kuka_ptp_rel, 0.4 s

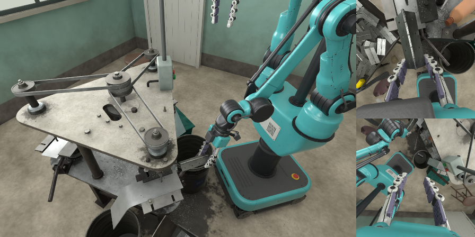R joints -19 9 58 0 90 -17, 444 -34 1242, 0 0 -100, 59 -81 1, 48. L joints 0 29 151 -1 72 7, 540 181 757, 30 2 -95, 11 -99 1, 46. Torso joints 32. Camera 774 646 1458, -18 -71 -68, -97 24 0

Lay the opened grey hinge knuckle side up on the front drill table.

R: PTP_REL {A1 -0.01, A2 -0.05, A3 -0.01, A4 0.00, A5 -0.01, A6 0.01}
L: PTP_REL {A1 0.66, A2 14.90, A3 2.90, A4 -0.10, A5 0.97, A6 0.03}
L: GRIP(40.0)
